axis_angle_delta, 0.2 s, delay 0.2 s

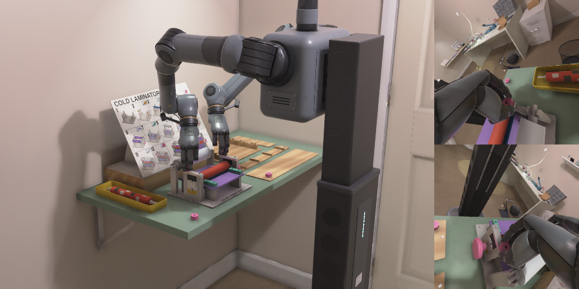R 445 -123 121, 0 0 -100, -69 72 0, 16, tips 17 30 123, 25 63 125, 6 61 124, -14 43 56. L 449 88 120, 0 0 -100, 70 -72 0, 15, tips 18 -31 123, 25 -63 124, 6 -63 123, -14 -43 56. Base. Camera -741 1518 799, 57 -77 -31, -80 -59 0

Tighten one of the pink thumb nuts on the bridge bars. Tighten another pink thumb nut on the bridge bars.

right position: -0.3 0.1 -0.1; rotation: 0.01 0.01 -1.00 47.8; gripper: 0.2; thumb: 0.3 1.5 -0.4; index: -0.1 -1.0 -0.3; middle: 0.0 -0.5 -0.2; ring: 0.0 0.0 0.0
left position: -0.5 -0.2 0.1; rotation: 0.01 0.00 -1.00 47.7; gripper: 0.0; thumb: 0.1 -2.9 -1.2; index: -0.1 1.4 -0.5; middle: 0.0 1.3 -0.6; ring: 0.0 0.0 0.0
base: 0.0 0.0 0.0
